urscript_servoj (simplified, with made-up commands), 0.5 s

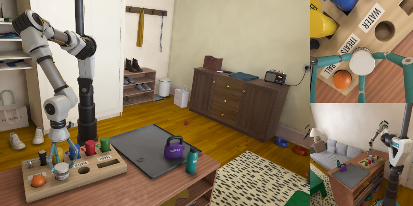R joints 47 126 -106 110 102 -34 28, 7 -716 94, 0 1 -100, 59 -81 -1, 55, tips 0 -32 198, 29 18 199, -30 18 199. Torso joints 441. Base. Camera 278 -1588 738, 13 93 -35, 99 -11 8
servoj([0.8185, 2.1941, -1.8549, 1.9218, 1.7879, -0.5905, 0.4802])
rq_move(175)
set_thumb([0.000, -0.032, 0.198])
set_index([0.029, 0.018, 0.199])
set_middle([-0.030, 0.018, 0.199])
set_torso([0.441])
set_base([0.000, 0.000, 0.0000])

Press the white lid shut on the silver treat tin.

servoj([0.8196, 2.1884, -1.8707, 1.9230, 1.7759, -0.5632, 0.4883])
rq_move(197)
set_thumb([0.000, -0.007, 0.191])
set_index([-0.008, -0.002, 0.186])
set_middle([0.007, -0.001, 0.186])
set_base([0.000, 0.000, -0.0001])
